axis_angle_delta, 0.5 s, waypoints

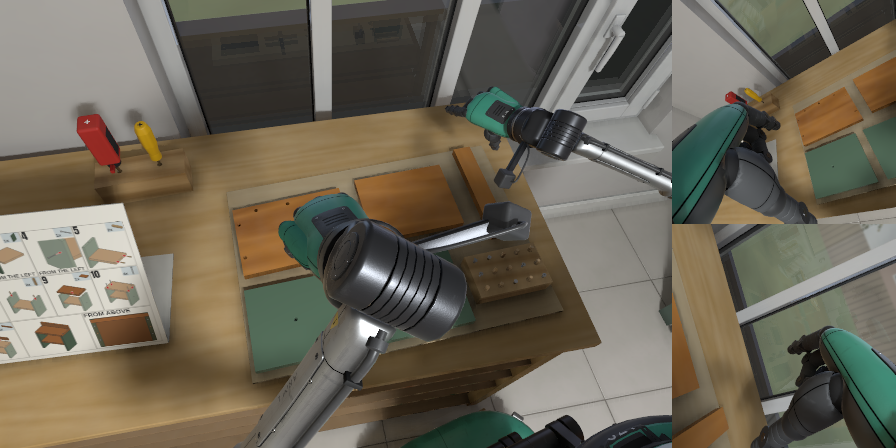R 674 -150 186, 43 -25 -87, 83 48 28, 72, tips 15 -12 123, 15 106 124, 6 44 75, -10 40 66, -22 39 60. L 393 259 435, 0 0 -100, -100 0 0, 72, tips 15 12 123, 15 -106 124, 6 -44 75, -10 -41 66, -21 -39 60. Base. Camera 206 349 880, 46 -20 -87, -39 -92 1

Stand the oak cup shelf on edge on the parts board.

right position: -2.9 1.5 -2.7; rotation: 0.58 0.43 -0.69 36.0; gripper: 7.1; thumb: 0.0 0.0 0.0; index: 0.0 0.0 0.0; middle: 0.0 -0.1 0.0; ring: 0.0 0.0 0.0; little: 0.0 0.0 0.1
left position: 0.0 0.0 0.0; gripper: 7.2; thumb: 0.0 0.0 0.0; index: 0.0 0.0 0.0; middle: 0.0 0.0 -0.1; ring: 0.0 0.0 0.0; little: 0.1 0.0 0.0
base: 0.0 0.0 0.0
